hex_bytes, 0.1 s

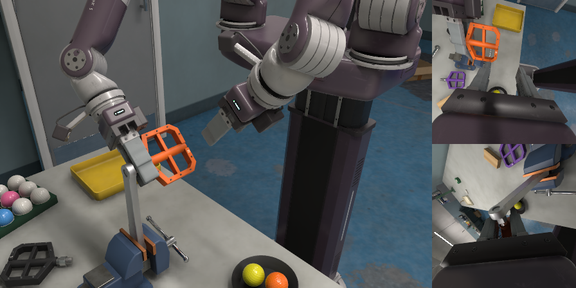R -114 374 530, 51 71 -48, -34 68 65, 27. L 18 300 562, -45 77 46, 72 0 70, 55. Base. Camera 614, 1 51 86, 100 -1 0

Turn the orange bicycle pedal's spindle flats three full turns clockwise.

8067DC7F09DB7837FECDA800800800800800800694800800800
